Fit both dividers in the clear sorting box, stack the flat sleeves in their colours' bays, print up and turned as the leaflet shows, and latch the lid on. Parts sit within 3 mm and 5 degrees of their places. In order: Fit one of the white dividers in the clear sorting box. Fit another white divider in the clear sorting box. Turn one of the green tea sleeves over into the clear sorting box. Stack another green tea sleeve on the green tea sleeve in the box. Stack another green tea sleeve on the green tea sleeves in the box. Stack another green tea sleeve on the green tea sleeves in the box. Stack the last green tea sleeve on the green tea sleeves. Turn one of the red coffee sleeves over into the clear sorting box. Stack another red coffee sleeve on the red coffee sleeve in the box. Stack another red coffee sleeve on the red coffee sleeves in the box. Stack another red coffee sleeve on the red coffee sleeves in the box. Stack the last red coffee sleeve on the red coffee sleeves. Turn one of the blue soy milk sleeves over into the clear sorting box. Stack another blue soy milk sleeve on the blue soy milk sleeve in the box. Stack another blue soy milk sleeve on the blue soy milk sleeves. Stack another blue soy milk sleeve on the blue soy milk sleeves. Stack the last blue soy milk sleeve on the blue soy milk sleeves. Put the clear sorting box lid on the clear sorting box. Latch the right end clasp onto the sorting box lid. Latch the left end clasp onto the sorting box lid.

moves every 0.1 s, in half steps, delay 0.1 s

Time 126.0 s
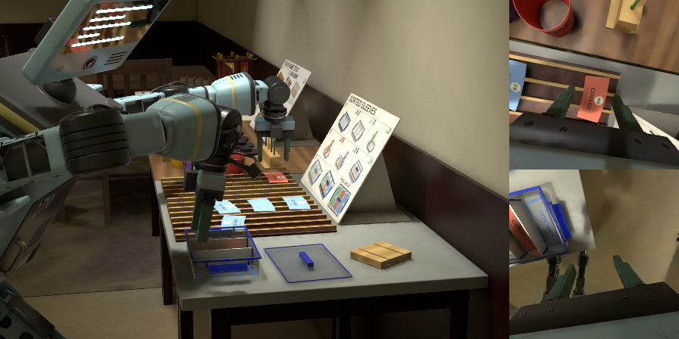C514 R474624616481598494520498402068e440564557 L514639834496599516599501517068e446589793

L503520500
hold
L502500499
hold
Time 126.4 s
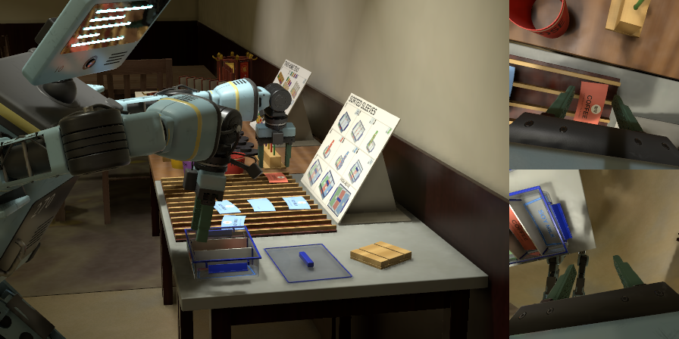C514 R474624616481598494520498402068e440564557 L515643836497599517598500518068e448590792

hold
L498514504
L496526508500498500500
L496530508
L500526503500500500497
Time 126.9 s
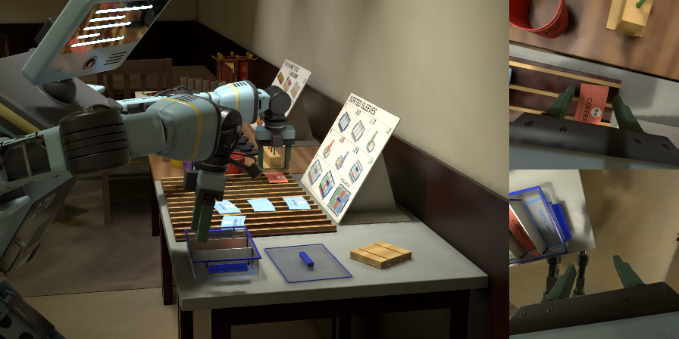C514 R474624616481598494520498402068e440564557 L514646837496599517598500518068e448591792

L500520500500500500496
L500514500
L500508500500500500497
hold
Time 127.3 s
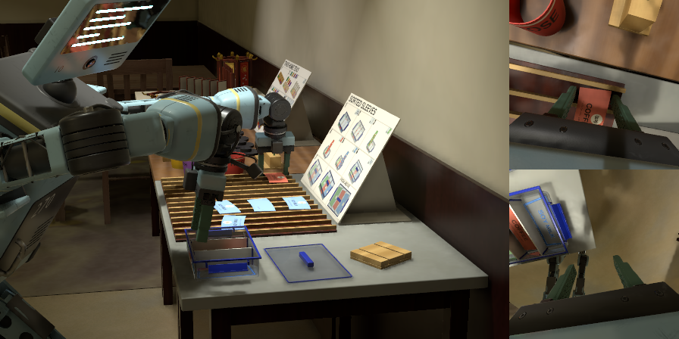C514 R474624616481598494520498402068e440564557 L514651837496598517598500519064e448593791

L502500499500500500497
L500500500
L500500500500500500497
hold
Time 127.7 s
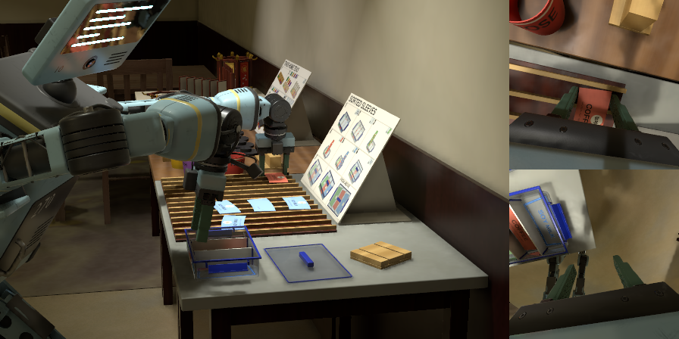C514 R474624616481598494520498402068e440564557 L514651837496598517598500519058e449594791

hold
L500478500
L499454496500502500500
L497436477502506499500
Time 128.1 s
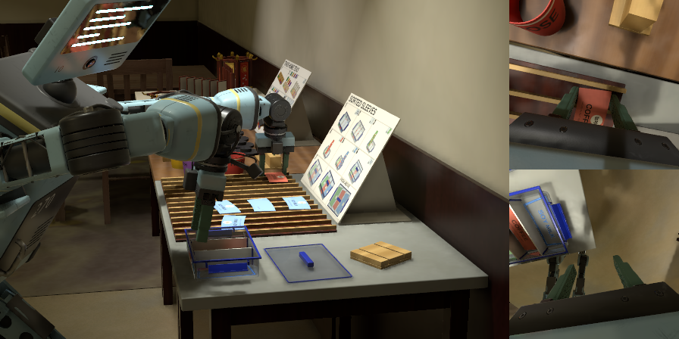C514 R474624616481598494520498402068e440564557 L514649837496598517598501519056e448593791

L494428454502512499500e456472535
L491446431502518499500e447478537
L488476415502522499500
L487492403502524499500
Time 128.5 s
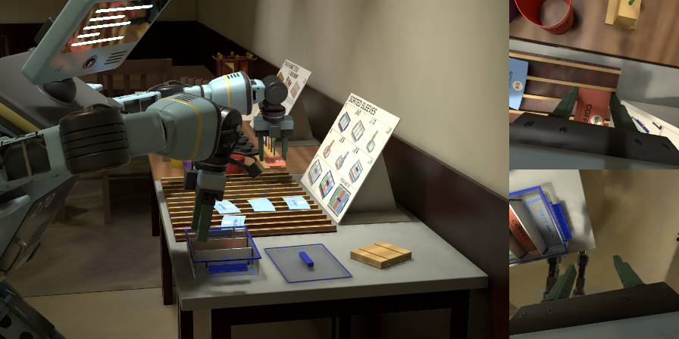C514 R474623616481598494520498402068e440564557 L513636828499598518599499510056e440588798

L485494389500528497500
L484494377502532499500
L483494370502532499500
L485496369502532499500
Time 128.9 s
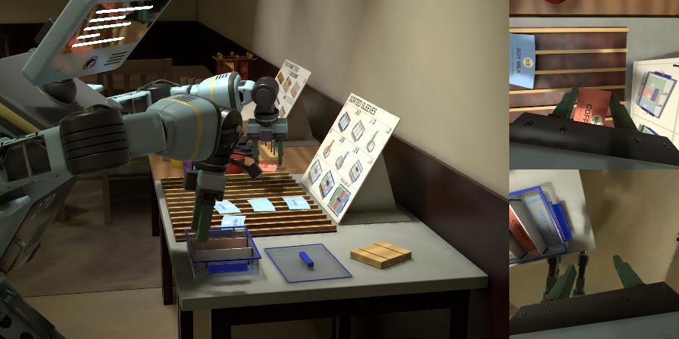C514 R474623616481598494520498402068e440564557 L510634805505598520599497490056e432588802

L485496369502534499500e507496497
L485496369500534497500e517494492
L484494367500534497500e529496485
L485494369502532499500e539496479
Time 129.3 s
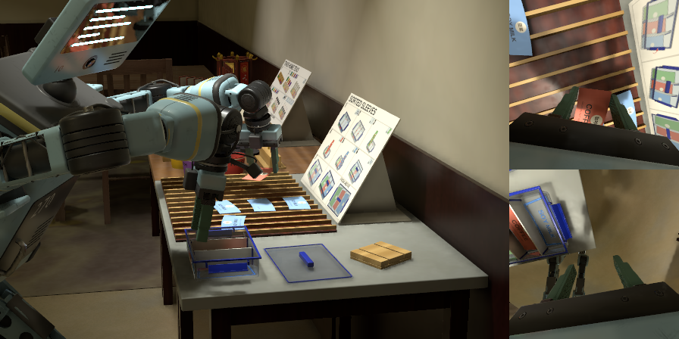C514 R474624616481598494520498402068e440564557 L507633777512597520594496465056e433588802

L485494369503532498500
L486494370503534498500
L484494372502534499500
L483494370502534499500
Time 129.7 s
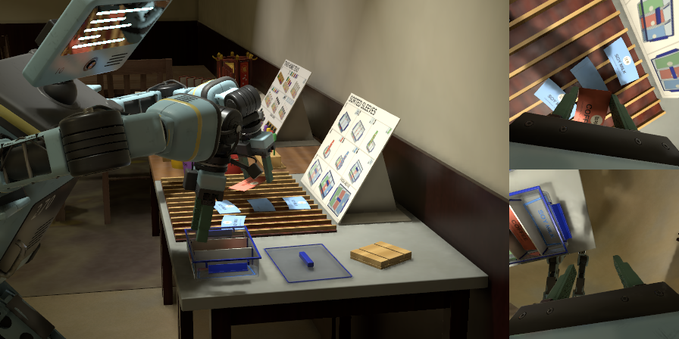C514 R474623616481598494520498402068e440564557 L504631749519596519582495444056e443587796

L483494370503532498500
L484494372503532498500e568494431
L486494370502532496500e566488422
L485494369502534496500e564490410
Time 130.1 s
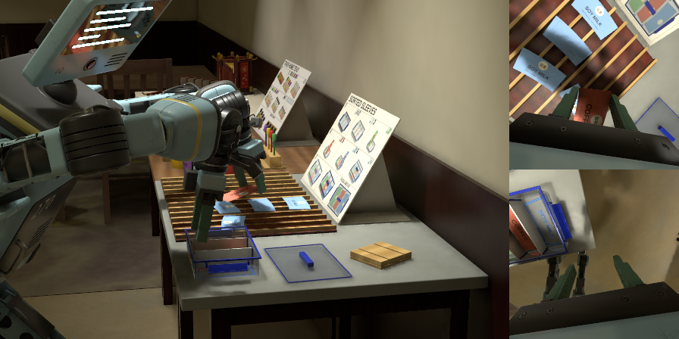C514 R474623616481598494520498402068e440564557 L501630721525595516566496425056e458587782

L483494370503534498500e558492410
L484492372503534498500e552490402
L484494372503532498500e546490397
L484494372502532499500
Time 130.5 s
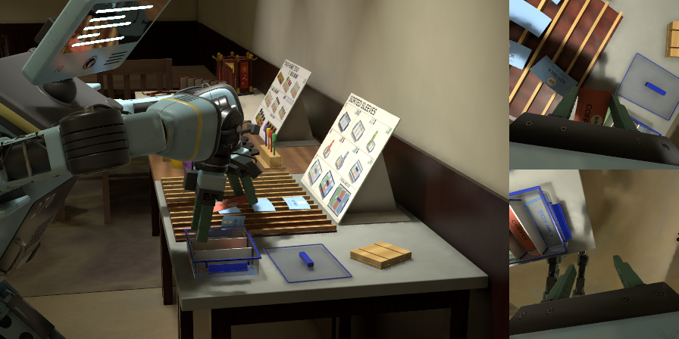C514 R474624616481598494520498402068e440564557 L497628693531594512545496411056e470585762

L486494383502530499500
L488498405500524497500
L490514439500516497500
L495524471
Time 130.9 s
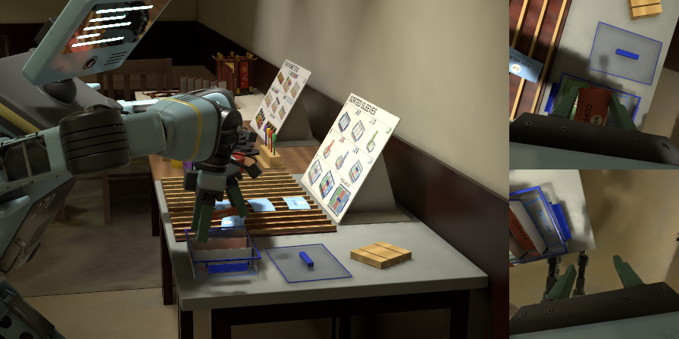C514 R474624616481598494520498402068e440564557 L494627668534594506525497403056e477584741

L501516492
L502506499
L500500500500502500500
hold
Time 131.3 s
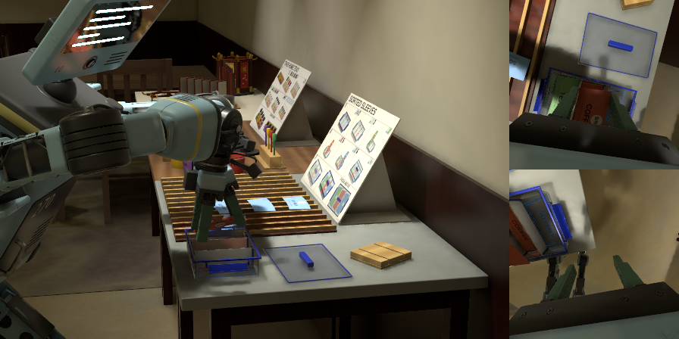C514 R474624616481598494520498402068e440564557 L494631664535594505522497402056e477586737

hold
hold
hold
L504514502500500497500
L506528501502502496500e500506500
